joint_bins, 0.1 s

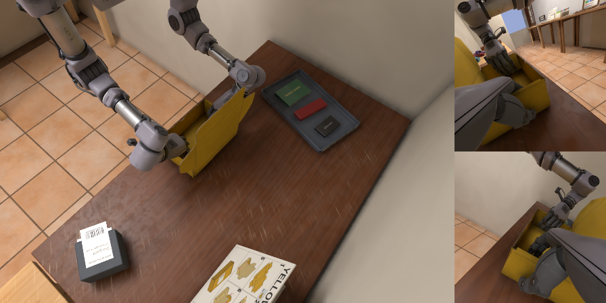R joints -12 -5 101 36 -99 -88, 256 -123 836, -16 7 -98, -6 99 8, 41, tips 15 21 124, 23 75 125, 5 78 125, -13 77 122, -34 74 110. L joints -10 -6 96 34 -100 -84, 243 122 822, -28 -5 -96, 1 100 -5, 4, tips 18 -52 121, 23 -71 125, 5 -70 124, -13 -69 122, -33 -69 109. Torso joints 693. Base. Camera 730 -384 1769, -31 38 -87, 72 69 5

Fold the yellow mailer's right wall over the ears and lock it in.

134 128 119 126 121 132 82 128 129 128 128 127 128 128 127 128 128 128 128 128 127 128 128 128 128 128 128 128 0 128 128 128 128 128 128 128 128 128 128 128 128 128 128 128 128 128 128 128
